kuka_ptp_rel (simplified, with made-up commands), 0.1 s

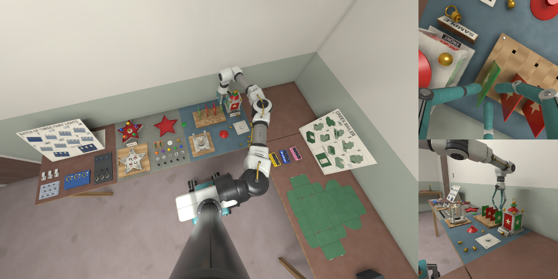R joints 87 35 -101 43 -83 79 99, 700 -321 151, 0 0 -100, 1 100 0, 25, tips 0 -19 200, 16 9 200, -17 10 200. Torso joints 425. Base. Camera 39 -25 1144, 34 -10 -93, -28 -96 0

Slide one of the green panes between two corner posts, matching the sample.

PTP_REL {A1 -0.74, A2 -0.21, A3 0.00, A4 -0.39, A5 -0.04, A6 -0.67, A7 -0.15}
GRIP(24.6)
SET_middle({middle_x 0.9, middle_y 0.1, middle_z 0.0})
